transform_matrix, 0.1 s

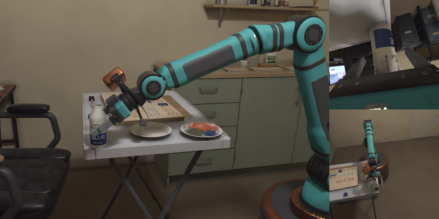R 1002 -20 68, 82 -1 -58, 2 100 0, 110. Camera 1026 918 413, -25 -92 -30, -97 25 3
matrix: -0.577 0.017 0.816 1.002 0.011 1.000 -0.013 -0.020 -0.816 0.002 -0.578 0.068; gripper: 0.110

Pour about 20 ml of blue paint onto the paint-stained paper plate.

matrix: -0.578 0.017 0.816 1.001 0.011 1.000 -0.013 -0.020 -0.816 0.001 -0.578 0.070
